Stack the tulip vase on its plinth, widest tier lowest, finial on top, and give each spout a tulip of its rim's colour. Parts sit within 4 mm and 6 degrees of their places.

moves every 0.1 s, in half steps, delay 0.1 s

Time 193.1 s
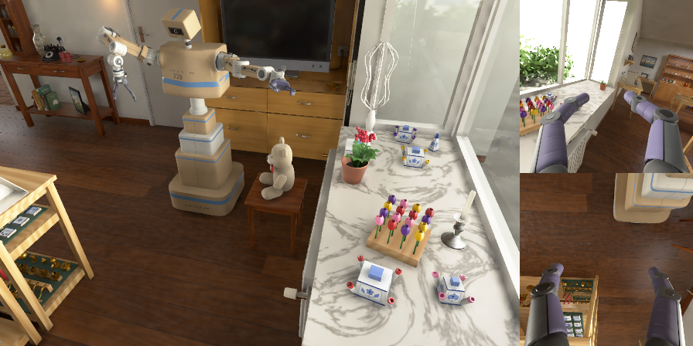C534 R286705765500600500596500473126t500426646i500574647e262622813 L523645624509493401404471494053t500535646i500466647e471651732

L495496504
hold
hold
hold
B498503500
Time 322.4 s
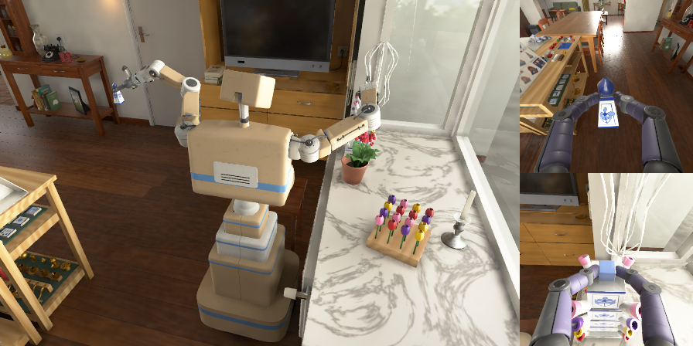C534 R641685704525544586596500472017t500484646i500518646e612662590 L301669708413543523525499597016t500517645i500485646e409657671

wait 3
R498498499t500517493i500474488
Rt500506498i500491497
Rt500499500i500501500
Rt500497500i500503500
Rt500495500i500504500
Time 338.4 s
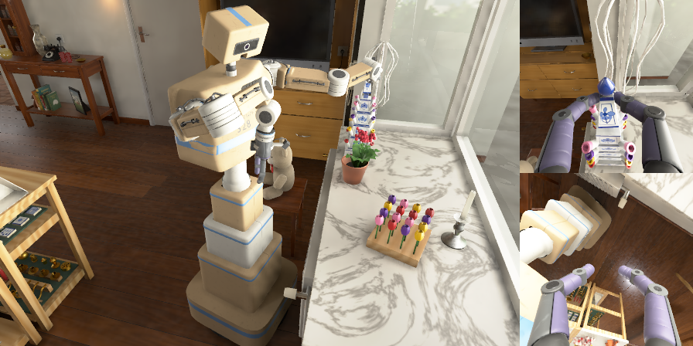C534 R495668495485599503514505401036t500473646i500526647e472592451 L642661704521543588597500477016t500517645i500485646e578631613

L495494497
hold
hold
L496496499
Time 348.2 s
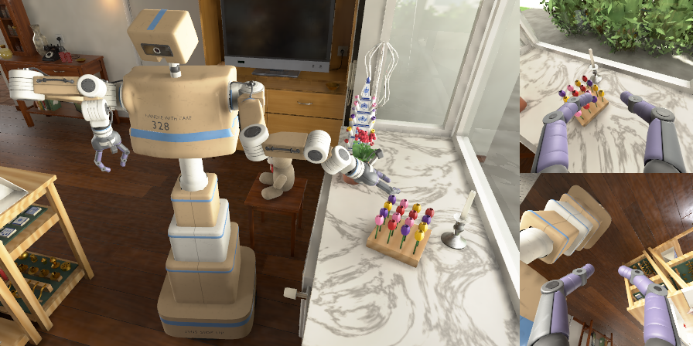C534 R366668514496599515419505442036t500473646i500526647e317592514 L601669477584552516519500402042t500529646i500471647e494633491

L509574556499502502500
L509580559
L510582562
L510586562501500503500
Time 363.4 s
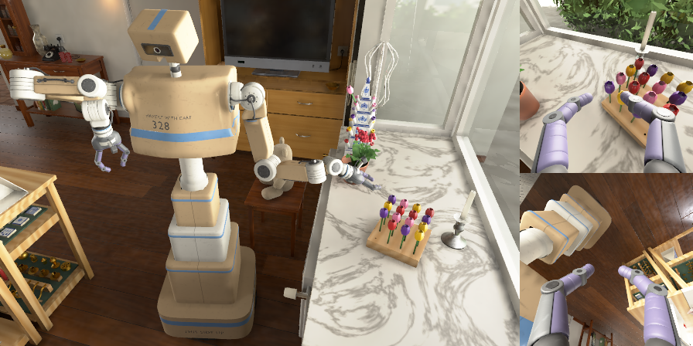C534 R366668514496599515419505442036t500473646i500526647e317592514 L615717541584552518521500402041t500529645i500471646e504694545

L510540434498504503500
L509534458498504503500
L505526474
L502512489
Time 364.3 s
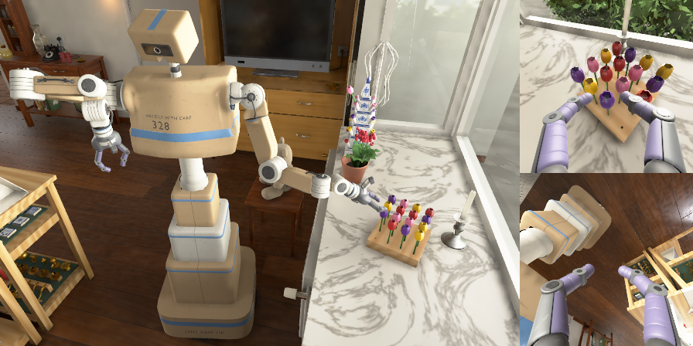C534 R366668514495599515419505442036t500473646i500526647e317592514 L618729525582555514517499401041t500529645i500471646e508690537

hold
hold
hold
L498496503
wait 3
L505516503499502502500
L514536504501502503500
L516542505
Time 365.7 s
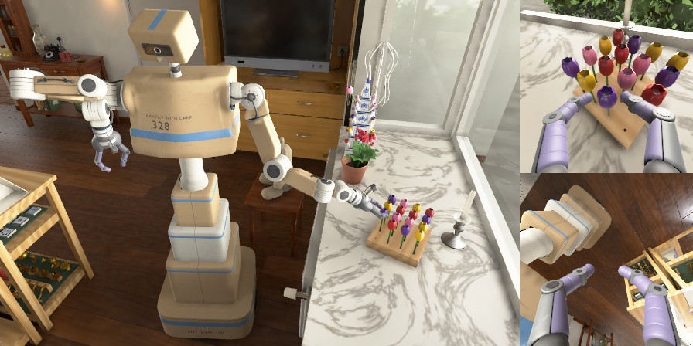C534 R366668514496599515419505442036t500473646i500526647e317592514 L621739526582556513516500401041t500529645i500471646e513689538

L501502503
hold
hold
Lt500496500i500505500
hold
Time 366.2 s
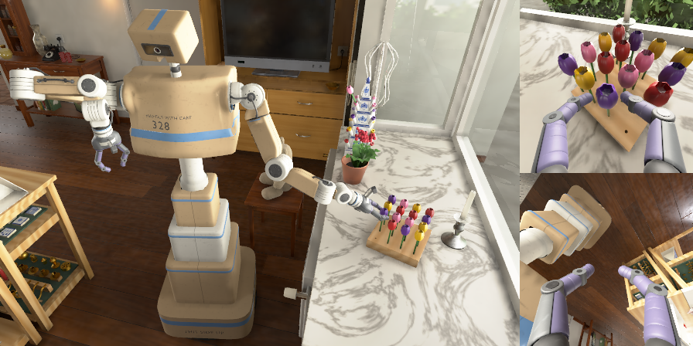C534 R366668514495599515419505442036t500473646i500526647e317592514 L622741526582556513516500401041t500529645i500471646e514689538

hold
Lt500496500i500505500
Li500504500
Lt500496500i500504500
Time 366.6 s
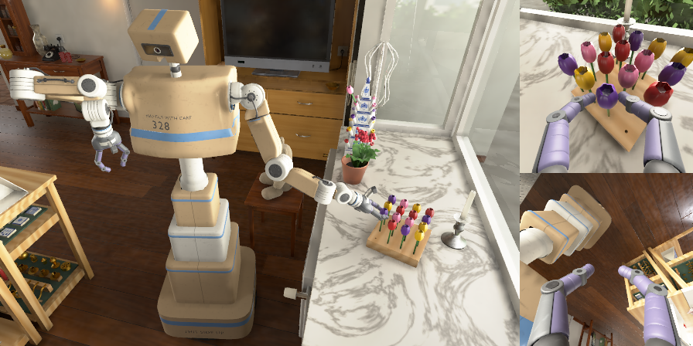C534 R366668514495599515419505442036t500473646i500526647e317592514 L622741526582556513516500401031t500524645i500477646e514689538

Lt500501500i500501500
Lt500497499i500506498
Lt500493498i500512496
Lt500489497i500516495
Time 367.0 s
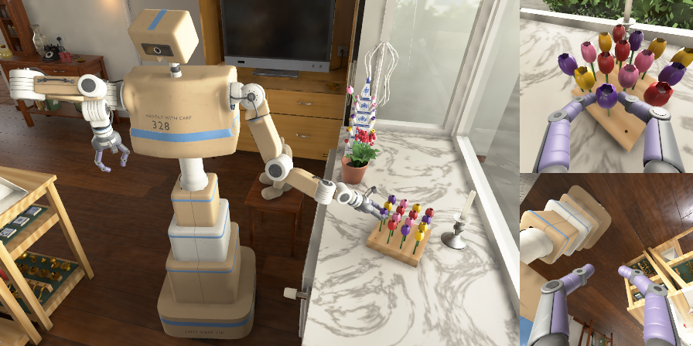C534 R366668514495599515419505442036t500473646i500526647e317592514 L622741526582556513516500401028t500524645i500479646e514689538

hold
Lt500489497i500515495
hold
Lt500490497
hold
L497484501
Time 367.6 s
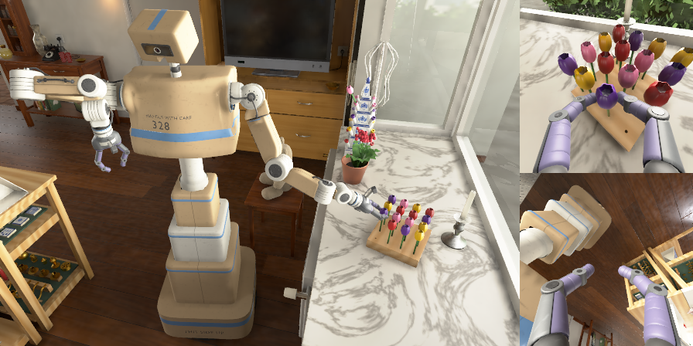C534 R366668514495599515419505442036t500473646i500526647e317592514 L622741526582556513516500401025t500522645i500480646e514689538

L497462501
L498448503
L498446503e496502502
L489456510501498503500
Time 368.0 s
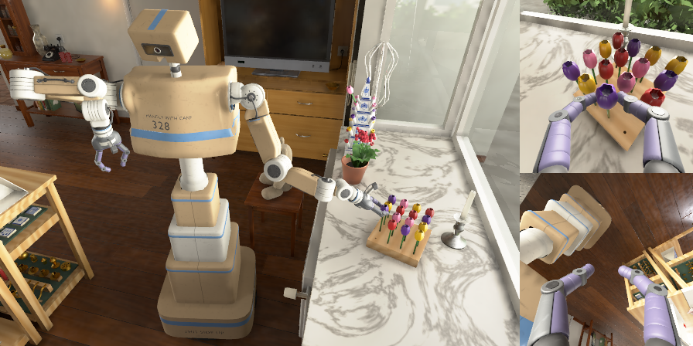C534 R366668514495599515419505442036t500473646i500526647e317592514 L622735526582556513516500401025t500522645i500480646e513689538

L475470524502494504500
L458480542504488508500
L442482562507484512500
L438480579509480515500
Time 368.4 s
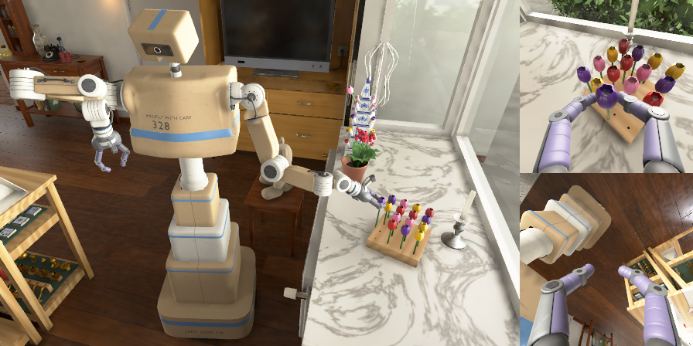C534 R366668514495599515419505442036t500473646i500526647e317592514 L617729531579558517520502402025t500522645i500480646e509690539

L438478591511476519500
L443476597513474520500e502496489
L450476599514476519500e505488470
L455472605514476519500e508480455
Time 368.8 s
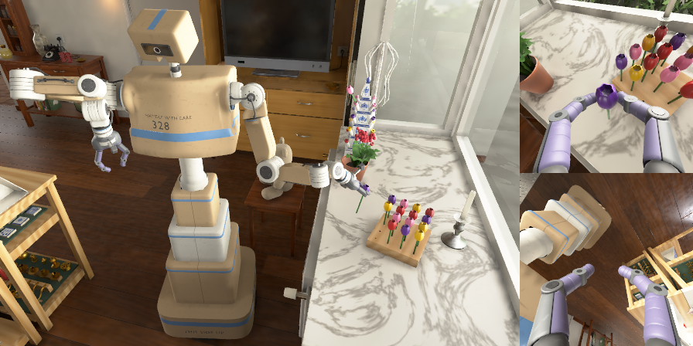C534 R366668514495599515419505442036t500473646i500526647e317592514 L604725549568566532533512406025t500522645i500480646e506692539

L459470607515476517500e516474451
L465470608515476514500e521472457
L471468610514478512500e528474465
L475466611516482508500e532486492
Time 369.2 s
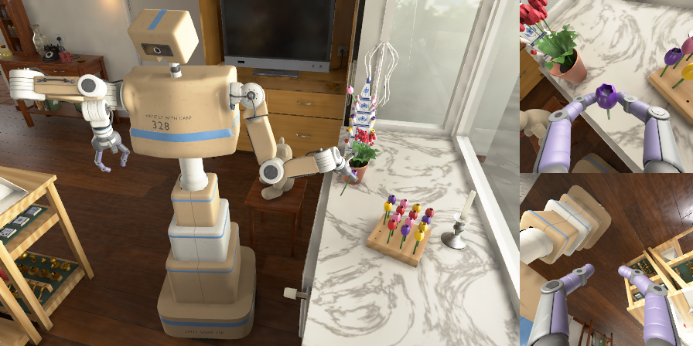C534 R366668514495599515419505442036t500473646i500526647e317592514 L596719571554569548545525414025t500522645i500480646e509687531

L480464611516486505500e530500520
L485462610513488502500
L490462610512492496500
L492460610512494493500
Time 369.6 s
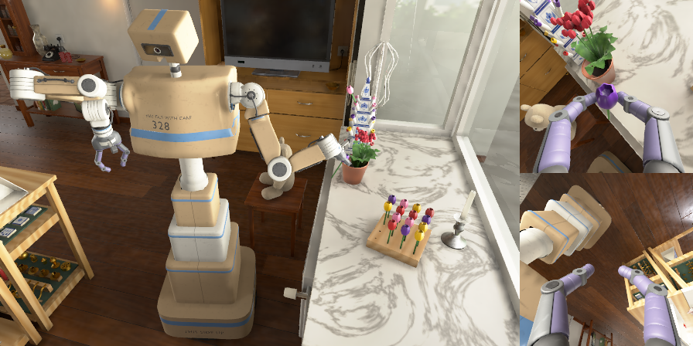C534 R366668514495599515419505442036t500473646i500526647e317592514 L591713594546566560553535422025t500522645i500480646e515687534

L495458609511496490500
L500458610510500485500
L503458612509504479500
L503458608505506477500
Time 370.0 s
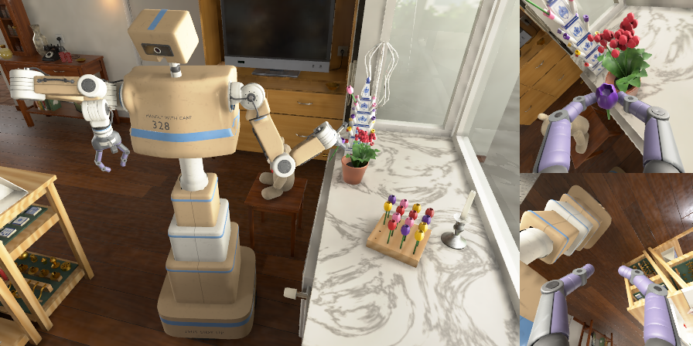C534 R366668514496599515419505442036t500473646i500526647e317592514 L591704617549557566557536426025t500522645i500480646e518690546

L507458605505508474500
L510460598505508474500
L509466585503508478500
L510468579501510477500
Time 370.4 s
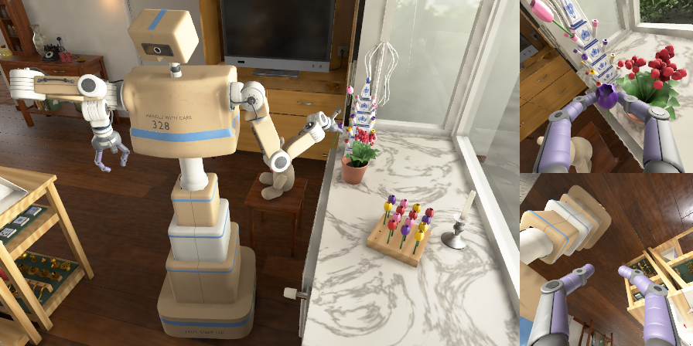C534 R366668514496599515419505442036t500473646i500526647e317592514 L593696639560546565559529425025t500522645i500480646e512694563

L512470580500512474500e475500570
L518466586500512471500e467492601
L521464593498514470500e468478618
L524462597498516467500e472464623
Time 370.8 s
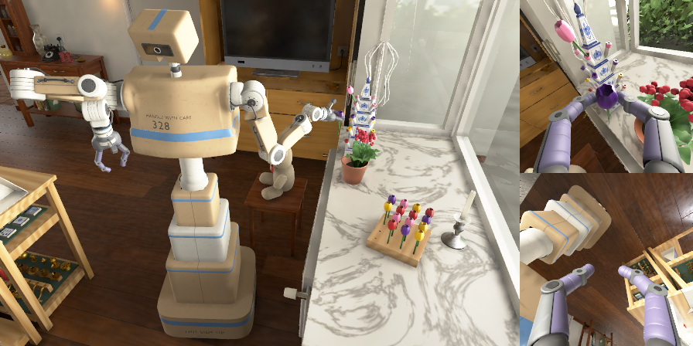C534 R366668514495599515419505442036t500473646i500526647e317592514 L597689656571534561558520421025t500522645i500480646e508694579

L529462598495516468500e479450620
L529464591495514471500e488442609
L528470581497512476500e497438592
L521480562498508482500e504446567
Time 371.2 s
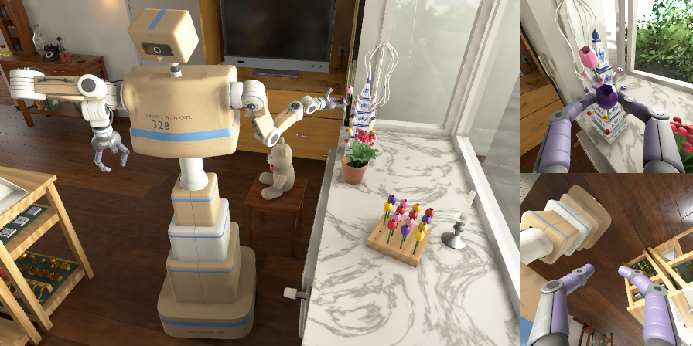C534 R366668515496599515419505442036t500473646i500526647e317592514 L603680676583518553553506415025t500522645i500480646e504684604

L518488545499506487500e506456549
L510496525497504493500e505472529
L505498511e501484517
L501498503e496490509
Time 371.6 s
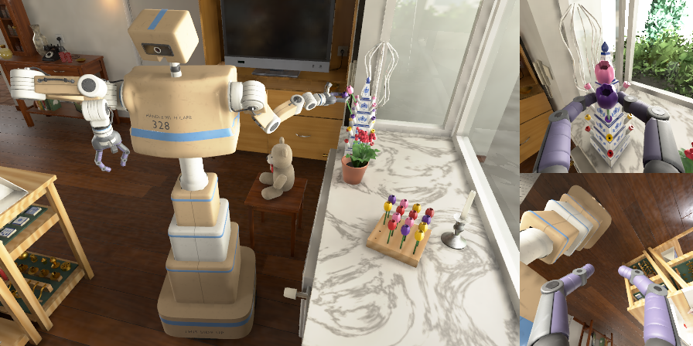C534 R366668515496599515419505442036t500473646i500526647e317592514 L607677686586511549549500413025t500522645i500480646e505675615

Le494494506
hold
Le494496506
hold
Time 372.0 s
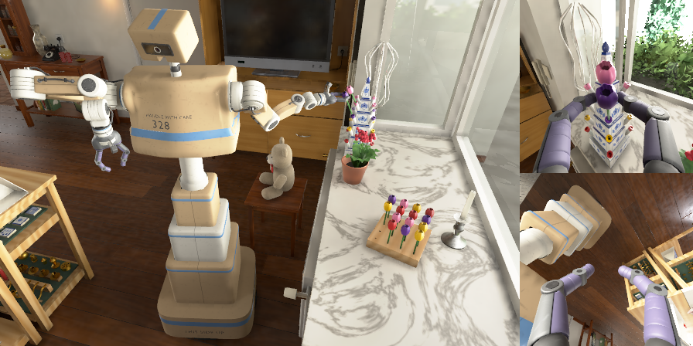C534 R366668515496599515419505442036t500473646i500526647e317592514 L607677687586511549549500413025t500522645i500480646e504673616

hold
hold
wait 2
L501498498
hold
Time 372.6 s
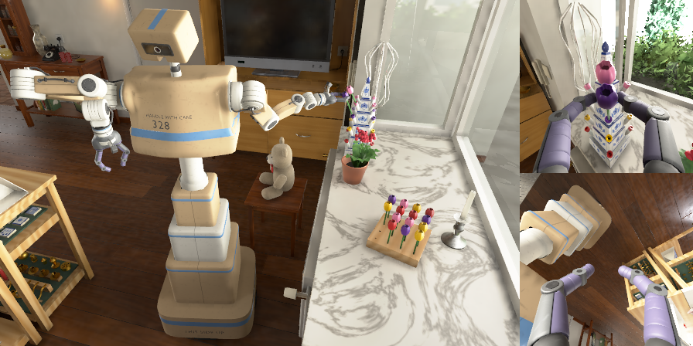C534 R366668515495599515419505442036t500473646i500526647e317592514 L608677687587511549549500413025t500522645i500480646e504673617

hold
hold
L505506503503498499500
L510518507504498501500
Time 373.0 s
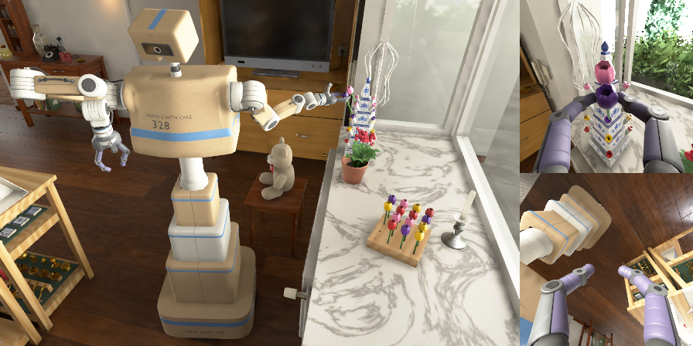C534 R366668515496599515419505442036t500473646i500526647e317592514 L608678687586511549549500413025t500522645i500480646e504673617

L514524507
L512524508
L512524508
L510524507
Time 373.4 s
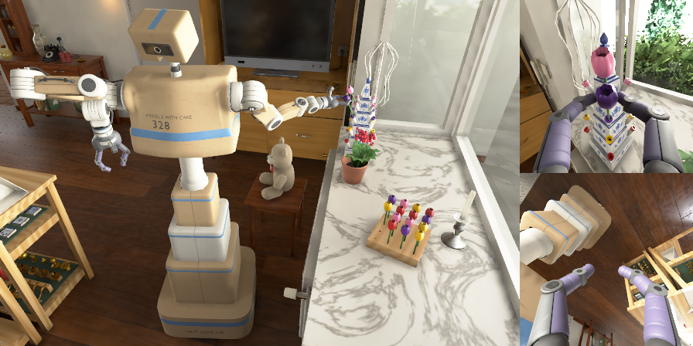C534 R366668515496599515419505442036t500473646i500526647e317592514 L611683688586510550550501413025t500522645i500480646e508672616

L512524508
L510522507
L505512503
hold
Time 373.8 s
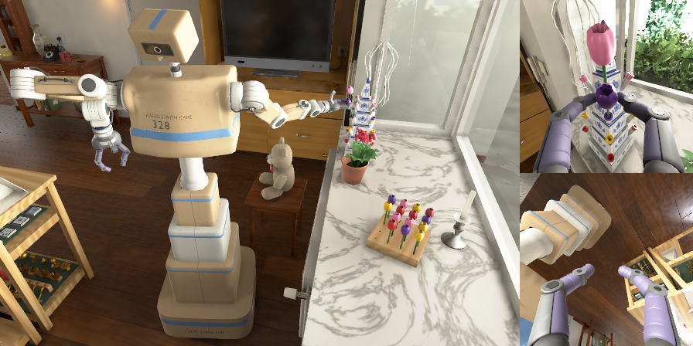C534 R366668515496599515419505442036t500473646i500526647e317592514 L613689689586510550550501413025t500522645i500480646e513670616

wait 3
Lt500495498i500507498
Lt500501500i500501500
Lt500502500i500498500
Lt500504500i500496500
Lt500506500i500492500
Lt500506500
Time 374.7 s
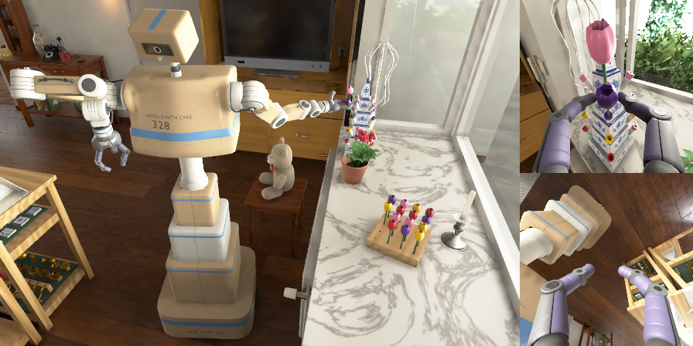C534 R366668515495599515419505442036t500473646i500526647e317592514 L613689690586510550550501413030t500525646i500478646e513670616

Lt500503500
Li500498500
hold
hold
L482484491
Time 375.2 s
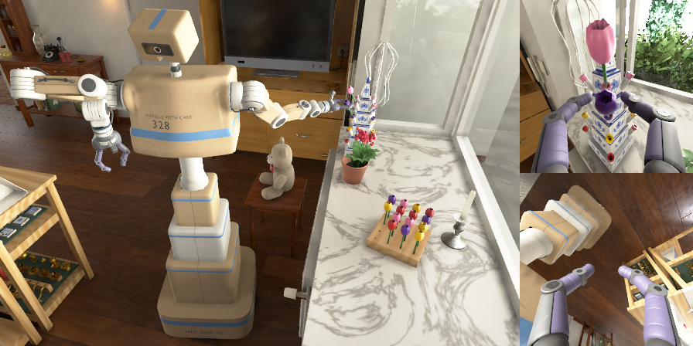C534 R366668515495599515419505442036t500473646i500526647e317592514 L613689690586510550550501413042t500530646i500471647e513670616

L466472482
L457466474
L462464470500502500500
L474468459499504502500
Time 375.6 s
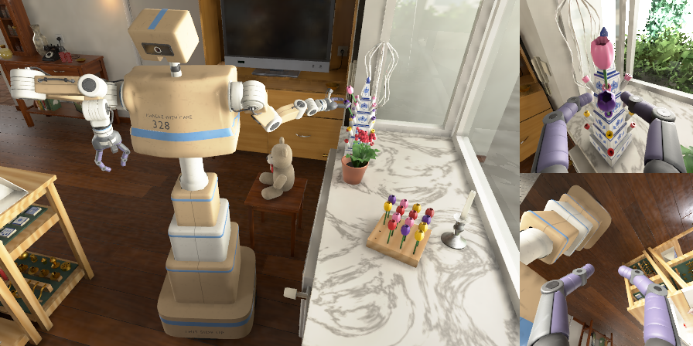C534 R366668515495599515419505442036t500473646i500526647e317592514 L608685686586511550550501414042t500530646i500471647e505675615

L487474446499504504500
L503482426498506506500
L517486406497508508500
L523494396495510511500
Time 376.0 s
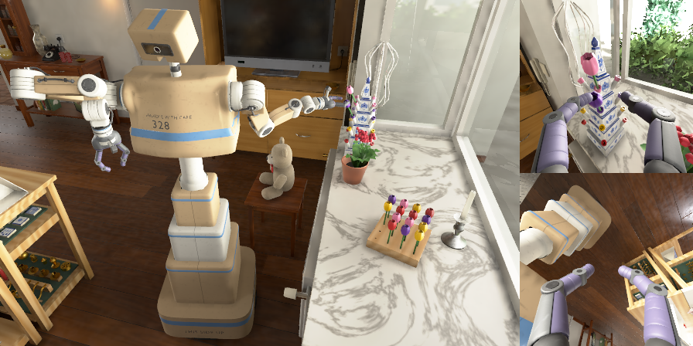C534 R365668515495599515419505442036t500473646i500526647e317592514 L605679675587514548548502412042t500530646i500471647e498680611

L527500393497510512500
L527506393497512512500e504516479
L526510391494512513500e509514479
L524516394494512513500e513514477
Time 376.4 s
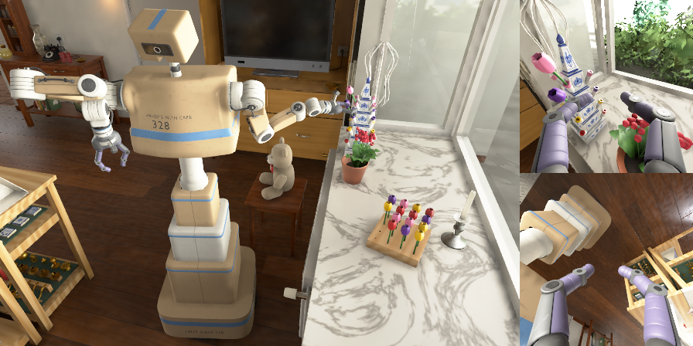C534 R366668514495599515419505442036t500473646i500526647e317592514 L611680652589522541541504409042t500530646i500471647e498684606

L524516394496512514500
L522518394496512514500
L519520395496512514500
L517522394496512514500
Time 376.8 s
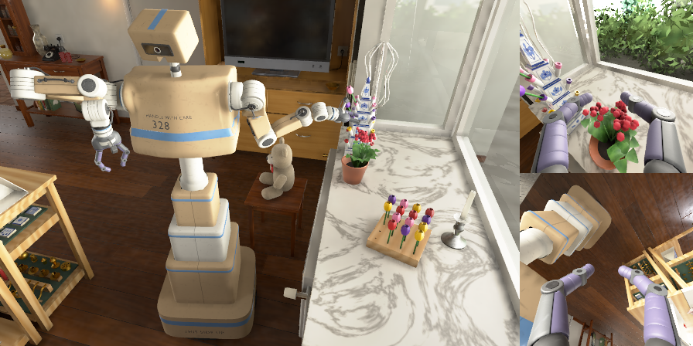C534 R366668514495599515419505442036t500473646i500526647e317592514 L616684629589533533533504406042t500530646i500471647e501687600

L517524394494512513500
L514526395495512511500e520508473
L513526396497512512500e520506477
L510528394497510512500e523504477
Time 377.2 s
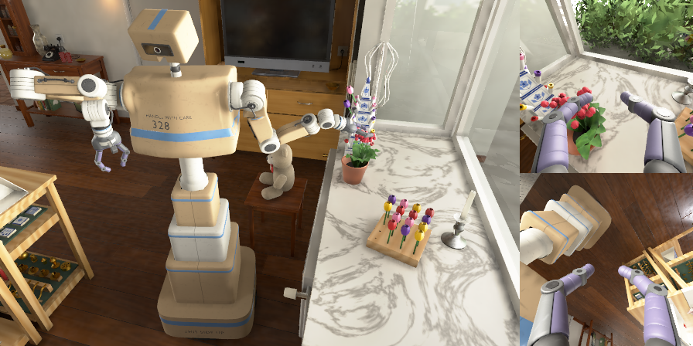C534 R366668514495599515419505442036t500473646i500526647e317592514 L620690605588542524525504403042t500530646i500471647e505690593

L510528394495510511500e526502479
L508530393495510511500e528498483
L507532395495510511500e533496483
L504532395496508509500
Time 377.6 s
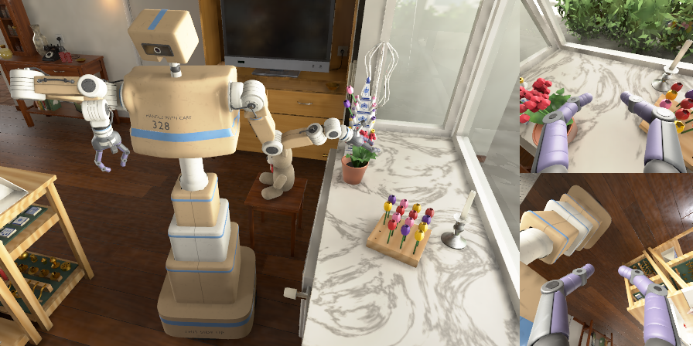C534 R366668514495599515419505442036t500473646i500526647e317592514 L622697582585550516517503402042t500530646i500471647e511690589

L501534393496508509500
L499534396496508509500
L499534396496508509500e543490468
L497536395497506508500
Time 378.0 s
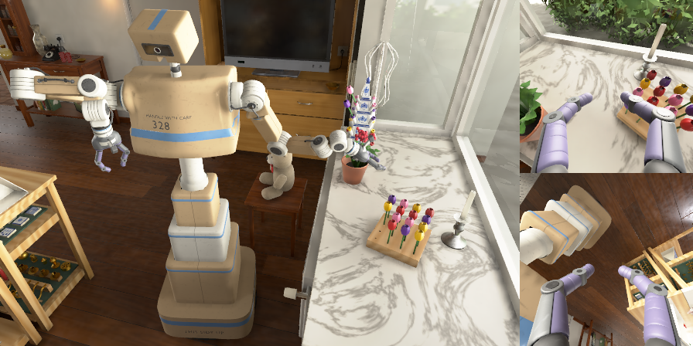C534 R366668514496599515419505442036t500473646i500526647e317592514 L623705560582556510511501401042t500530646i500471647e518689585

L497538395498506506500
L494538396498506506500
L494538396497506505500
L493538402497504505500e521496432
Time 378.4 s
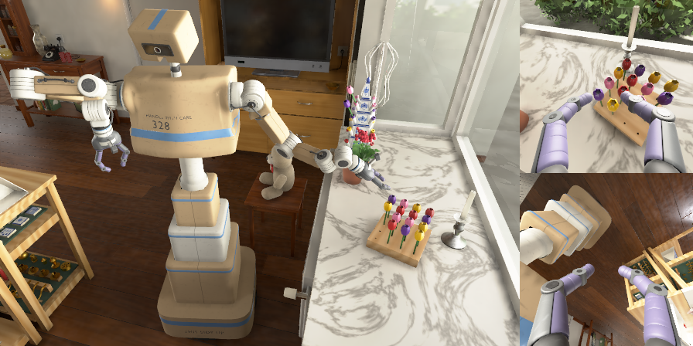C534 R366668514495599515419505442036t500473646i500526647e317592514 L623714537580560506507501400042t500530646i500471647e527687575

L491540401497504505500e516494429
L493538416498504503500e508494433
L493534431498504503500
L494528451
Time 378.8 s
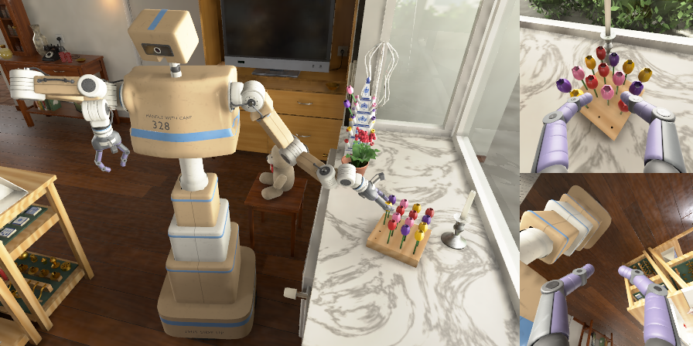C534 R366668514495599515419505442036t500473646i500526647e317592514 L622723516578562504505500400042t500530646i500471647e530686560

L495522468499502502500
L497512486499502502500
hold
hold
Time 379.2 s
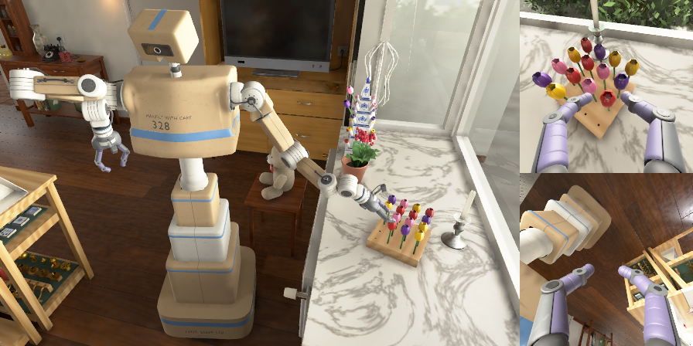C534 R366668514495599515419505442036t500473646i500526647e317592514 L621728508577563503504500400042t500530646i500471647e530685553

hold
hold
L499498502
hold
hold
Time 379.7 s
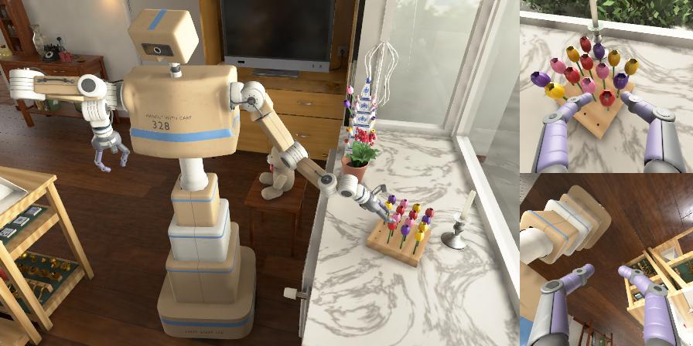C534 R366668514495599515419505442036t500473646i500526647e317592514 L621729508577564502503499400042t500530646i500471647e529685553

hold
hold
hold
L497494505
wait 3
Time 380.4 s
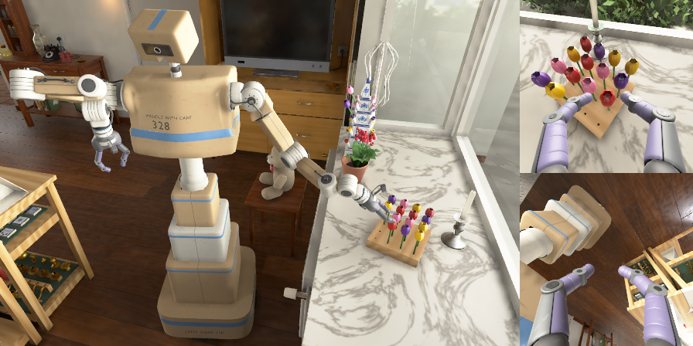C534 R366668514495599515419505442036t500473646i500526647e317592514 L621728508577564502503499400042t500530646i500471647e529685553

L503516502
L507536500
L510542499
L509536501
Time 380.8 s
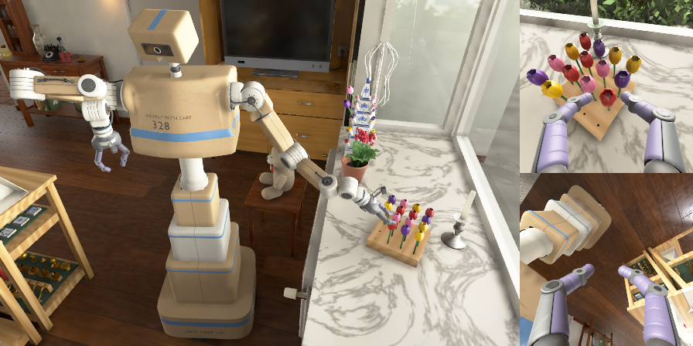C534 R366668514496599515419505442036t500473646i500526647e317592514 L622733508577564502503499400042t500530646i500471647e529685551

L508530503
L505524503
L503514502
hold
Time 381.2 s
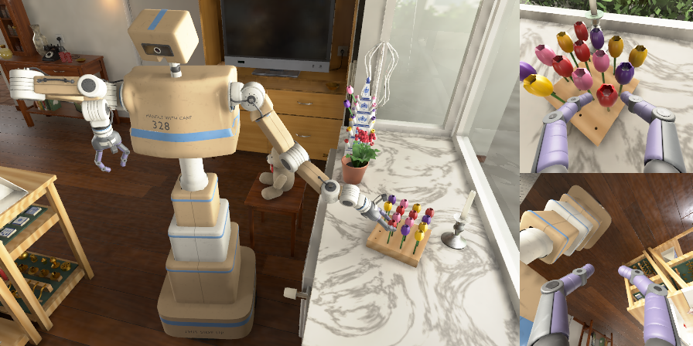C534 R366668514495599515419505442036t500473646i500526647e317592514 L624740508577564502503499400042t500530646i500471647e529684547

hold
hold
Lt500496500i500505500
hold
Lt500496500i500505500
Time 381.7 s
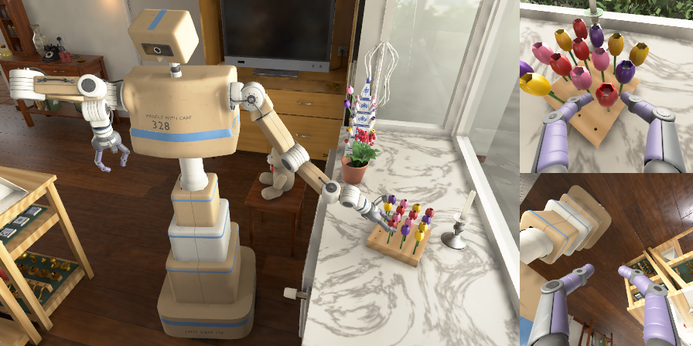C534 R366668514495599515419505442036t500473646i500526647e317592514 L625741508577564502503499400041t500529646i500472647e530684546

Lt500496500i500505500
Lt500496500i500505500
Lt500496500i500505500
Lt500500501i500501499
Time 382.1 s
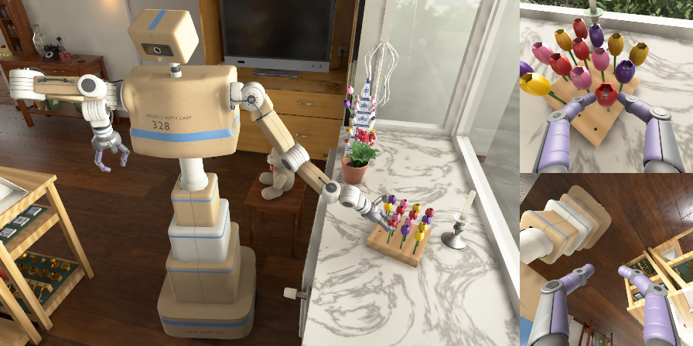C534 R366668514495599515419505442036t500473646i500526647e317592514 L625741508577564502503499400030t500524646i500477647e530684546

Lt500496499i500507498
Lt500492497i500513495
Lt500489496i500516495
hold
